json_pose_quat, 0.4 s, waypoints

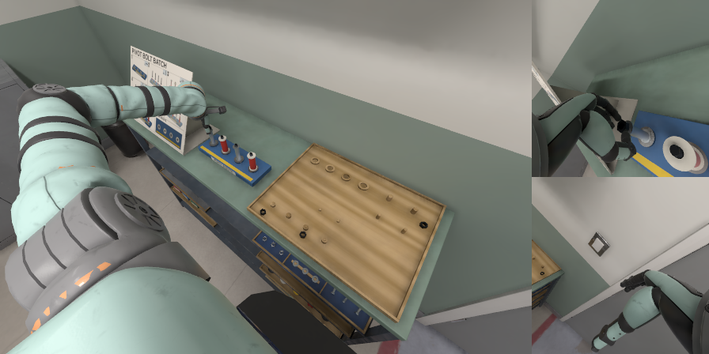R 405 -350 508, 0 0 -100, 100 0 0, 81, tips 13 -10 103, 18 89 104, 3 90 105. L 428 639 93, 0 -1 -100, -55 -84 1, 13, tips 14 -22 91, 15 -57 92, 5 -36 62. Base. Head 40 47. Camera 98 52 582, 45 44 -77, 64 -76 -6
{"right": {"position": [0.405, -0.350, 0.508], "rotation": [0.001, -0.707, -0.707, 0.001], "gripper": 0.081, "thumb": [0.013, -0.010, 0.103], "index": [0.018, 0.089, 0.104], "middle": [0.003, 0.090, 0.105]}, "left": {"position": [0.428, 0.639, 0.093], "rotation": [0.006, 0.959, -0.285, 0.000], "gripper": 0.013, "thumb": [0.014, -0.022, 0.091], "index": [0.015, -0.057, 0.092], "middle": [0.005, -0.036, 0.062]}, "base": [0.000, 0.000, 0.000], "head": [0.701, 0.819]}

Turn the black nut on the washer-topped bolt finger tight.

{"right": {"position": [0.406, -0.351, 0.507], "rotation": [0.002, -0.707, -0.707, 0.000]}, "left": {"position": [0.428, 0.639, 0.094], "rotation": [-0.001, 0.992, 0.129, -0.001], "thumb": [0.014, -0.021, 0.091], "middle": [0.005, -0.036, 0.061]}}
